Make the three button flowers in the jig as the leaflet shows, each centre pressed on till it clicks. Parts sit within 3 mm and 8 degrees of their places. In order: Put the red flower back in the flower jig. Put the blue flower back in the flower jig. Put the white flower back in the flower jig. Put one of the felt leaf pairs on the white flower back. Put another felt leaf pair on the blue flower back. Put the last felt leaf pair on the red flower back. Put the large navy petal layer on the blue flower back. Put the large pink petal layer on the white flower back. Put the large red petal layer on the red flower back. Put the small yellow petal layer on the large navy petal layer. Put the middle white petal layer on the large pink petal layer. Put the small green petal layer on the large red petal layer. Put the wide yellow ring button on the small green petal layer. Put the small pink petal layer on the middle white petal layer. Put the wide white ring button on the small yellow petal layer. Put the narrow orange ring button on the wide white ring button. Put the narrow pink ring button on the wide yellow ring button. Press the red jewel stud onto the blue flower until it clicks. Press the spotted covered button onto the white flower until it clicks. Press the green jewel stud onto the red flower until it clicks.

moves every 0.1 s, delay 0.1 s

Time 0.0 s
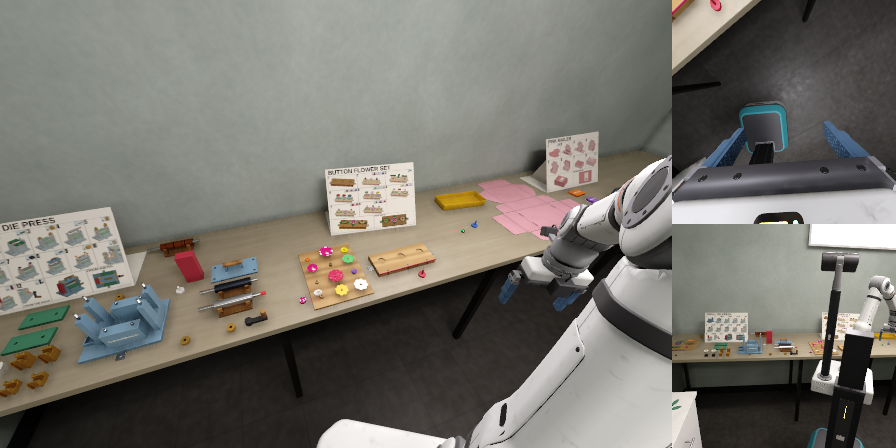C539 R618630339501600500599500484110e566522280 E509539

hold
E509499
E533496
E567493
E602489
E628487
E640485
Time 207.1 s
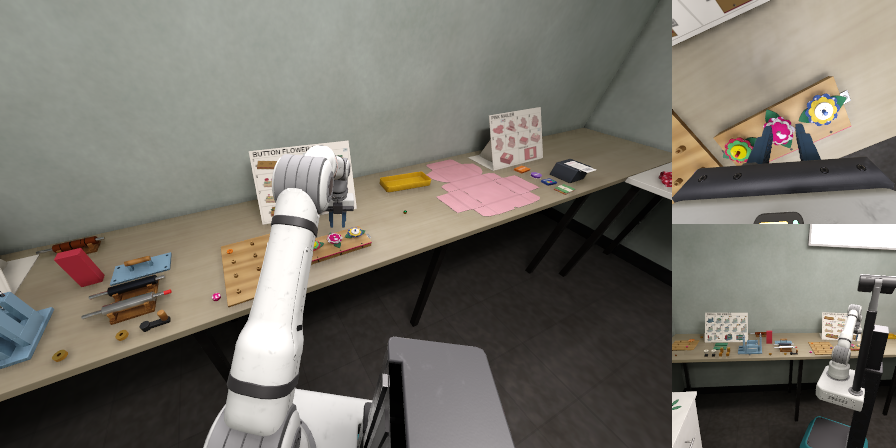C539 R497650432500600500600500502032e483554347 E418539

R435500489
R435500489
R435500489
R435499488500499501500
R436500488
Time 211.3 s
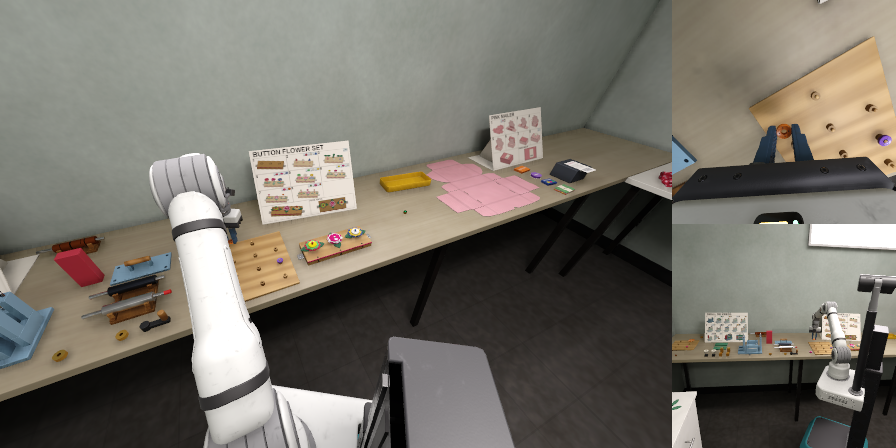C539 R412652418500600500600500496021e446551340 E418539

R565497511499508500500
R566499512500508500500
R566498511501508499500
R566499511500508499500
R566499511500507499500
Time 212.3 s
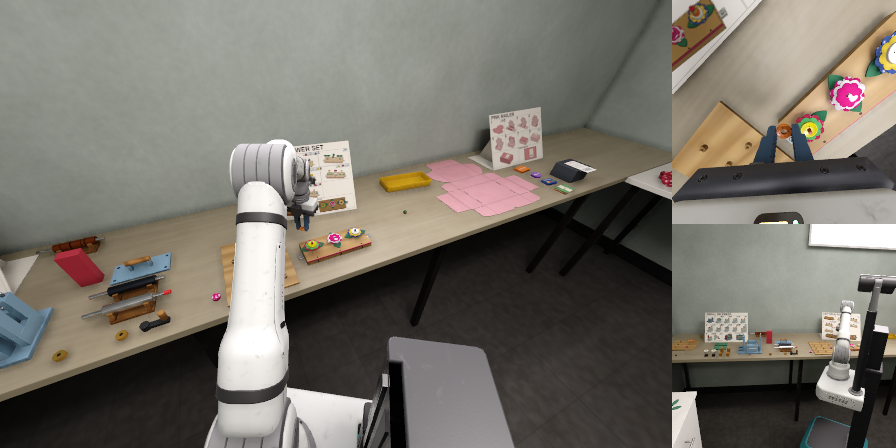C539 R478649429499600500595501468021e478552346 E418539

R566499511500508499500
R565500512500508500500
R564502511500507500500
R559506510500507500500
R543513507500506499500
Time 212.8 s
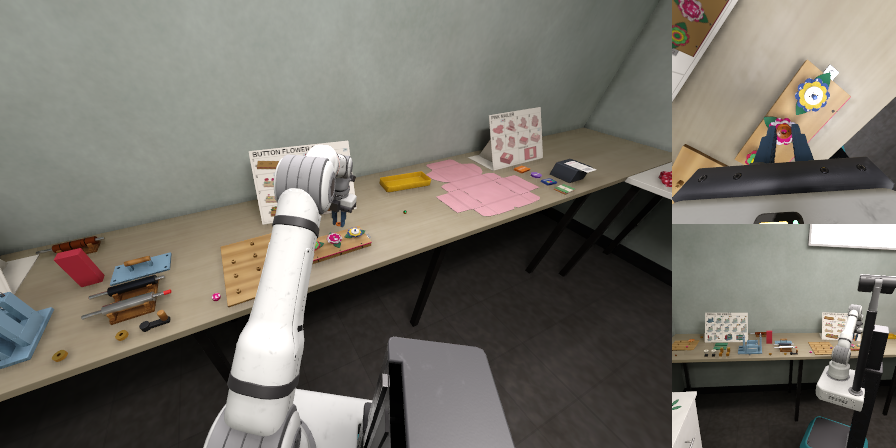C539 R511650435499600500590500456021e494561350 E418539

R525517505501505499500
R509512502501503499500
R503504501
hold
hold
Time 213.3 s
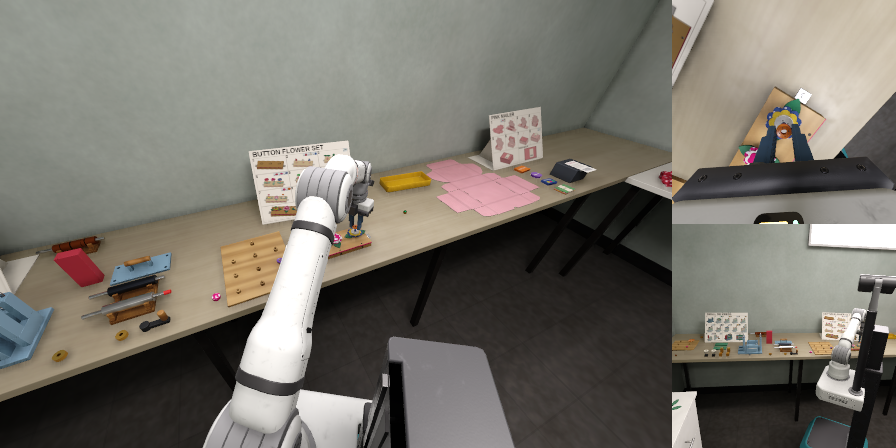C539 R521655436500600500587500450021e497565352 E418539

R499501500
R499503500
R499506500
R500507500
R500506500
R500505500
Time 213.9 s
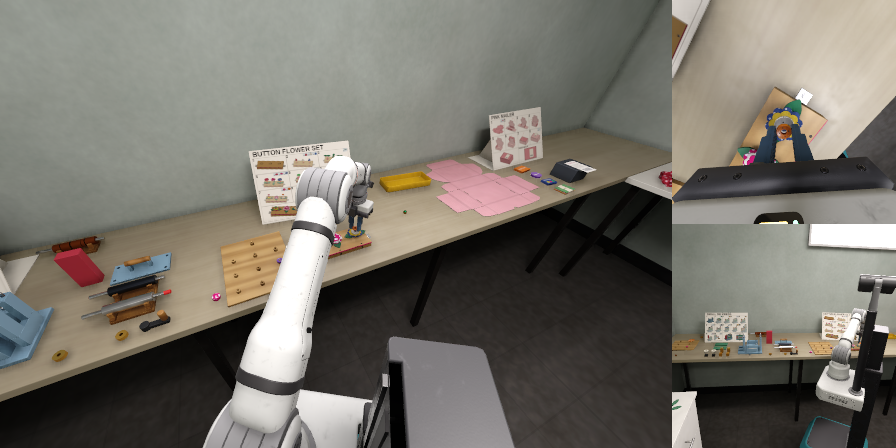C539 R521657436500600500587500450021e497566353 E418539

R500506500
R500505500
R500503500
R500501500500500500510
R500500500500500500509
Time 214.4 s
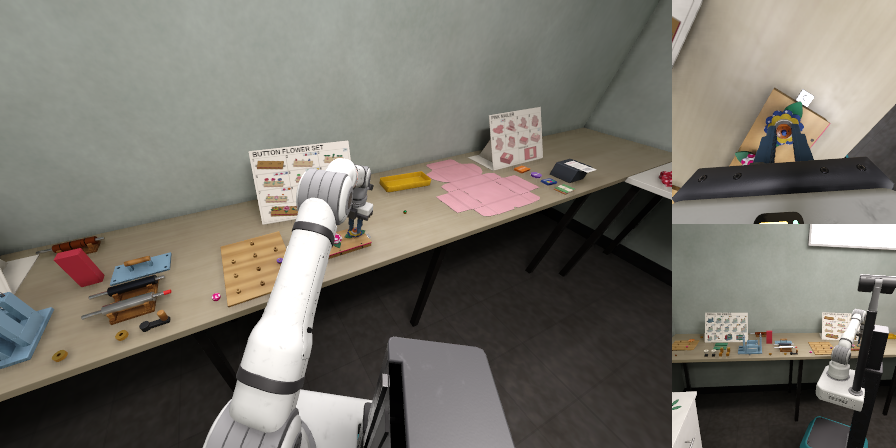C539 R521659437500600500587500450021e497567353 E418539

hold
hold
hold
hold
R498486500
R493473499
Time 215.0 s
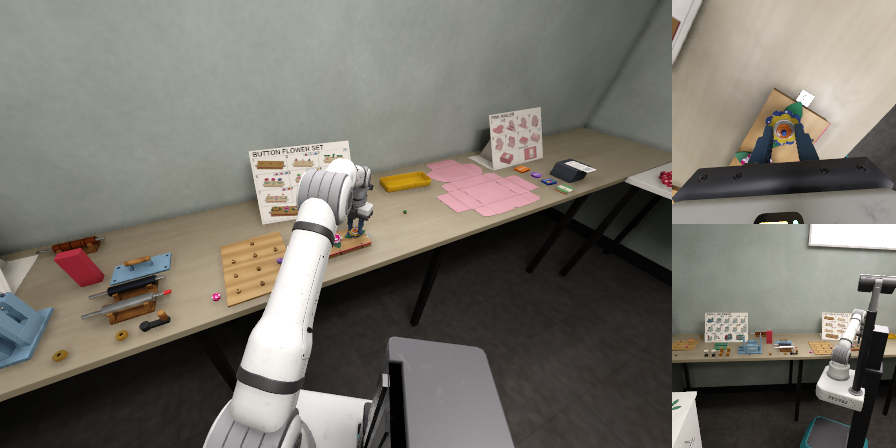C539 R521659437500600500587500450030e497566353 E418539

R472469497500500500503
R450477494
R435483493
R432485492
R432487492
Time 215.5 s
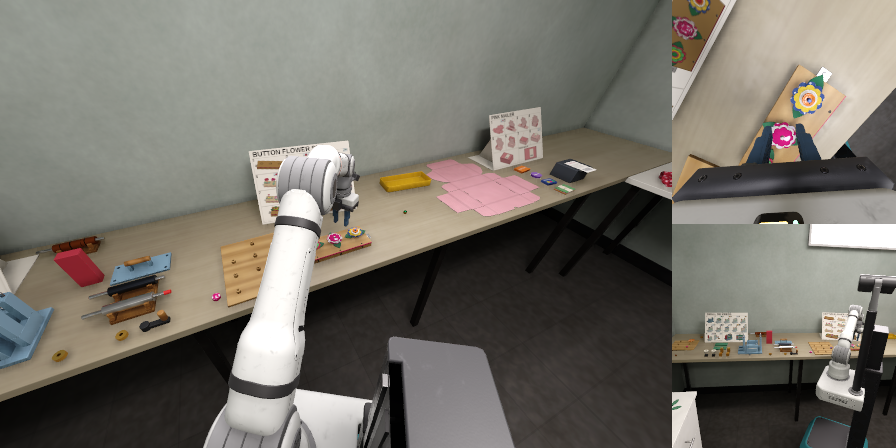C539 R500647434500600500587500450033e485555348 E418539

R432488493
R432488492
R432487492
R431487492500499500500
R432488493
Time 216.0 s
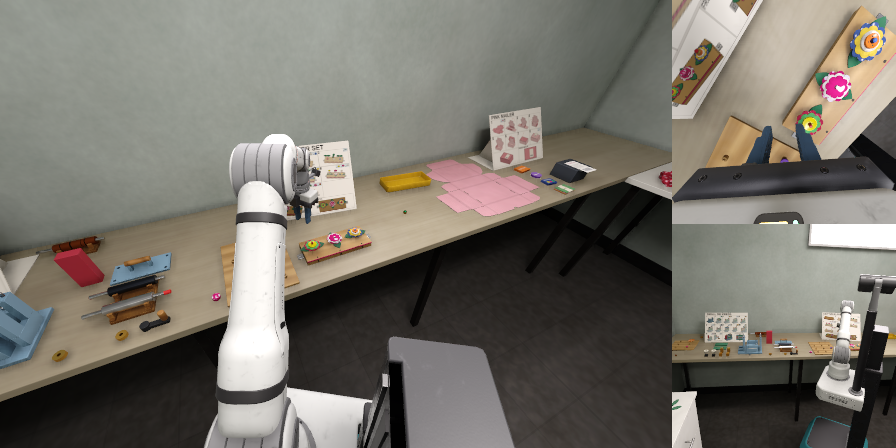C539 R466640430500600500587500450033e468549343 E418539

R432488493
R432487493
R432487492
R432488492
R432488492
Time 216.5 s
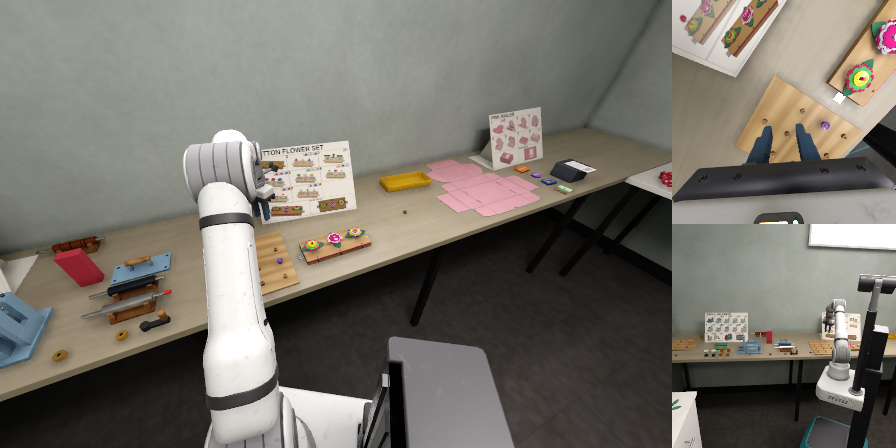C539 R431634426501600500587500451033e453549340 E418539

R432488493500499501500
R433488493
R437489493
R450491494
R465494496
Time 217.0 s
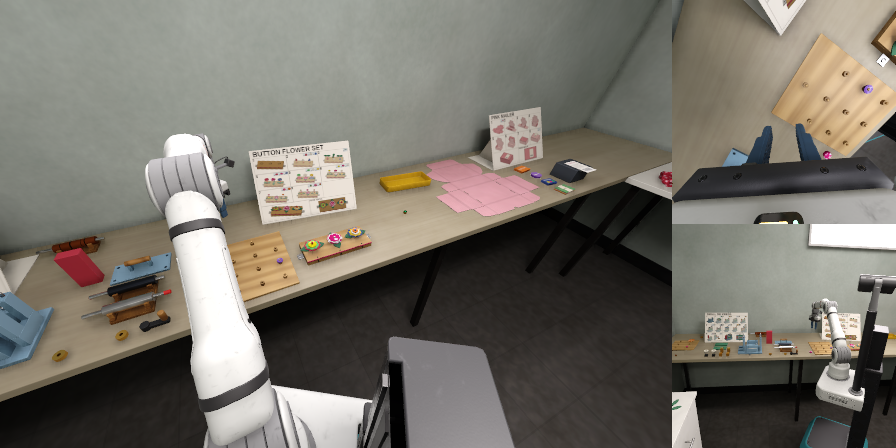C539 R398628422500600500587500452033e438555340 E418539

R483497498
hold
R500500500
hold
hold
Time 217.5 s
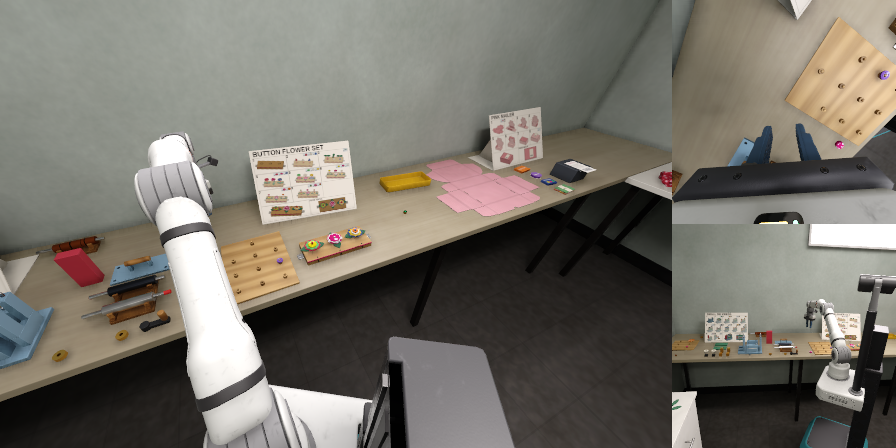C539 R391627421500600500587500451033e435557340 E418539

hold
B503500502
B507500504
R499500500 B511500507
B515500511
B519500515
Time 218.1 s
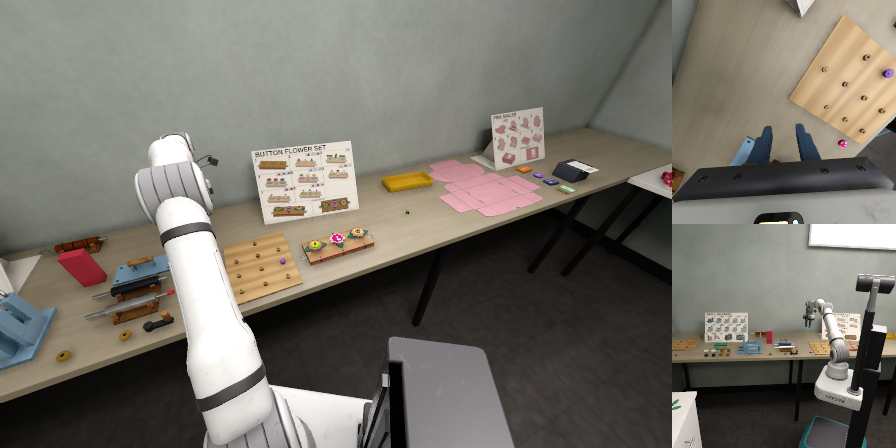C539 R391627421499600500587501451033e435557340 E418539

B522501518
B526501520
B529501523
R499500499 B533502524
B536502526
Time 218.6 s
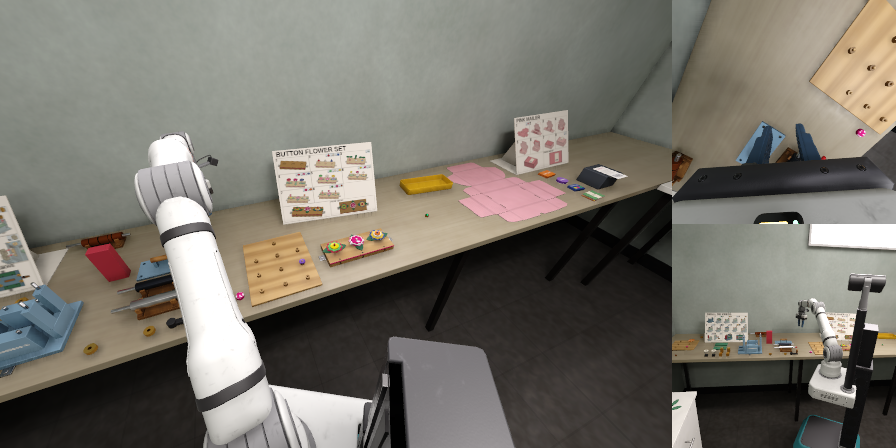C539 R391627421500600500587501451033e435557340 E418539

B540503527
R499500500 B543503528
B545503529
B547504530
B549504530
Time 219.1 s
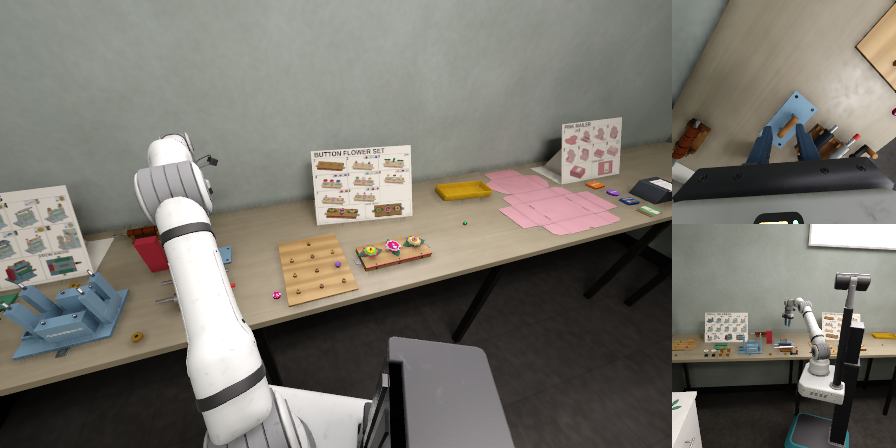C539 R391627421500600500587501451033e435557340 E418539

B552505529
B554505528
B556505527
B557505525
B558505525
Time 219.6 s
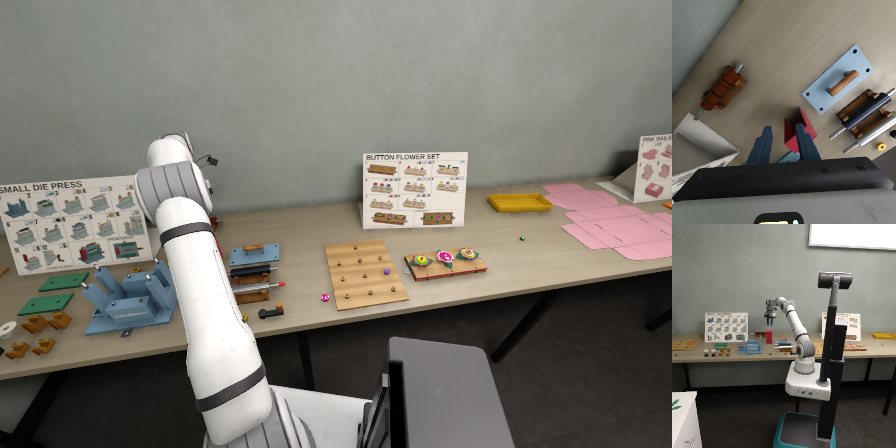C539 R391627421500600500587500452033e435557340 E418539

B559506526
B559506527
B559507528
B559507529
B559507527
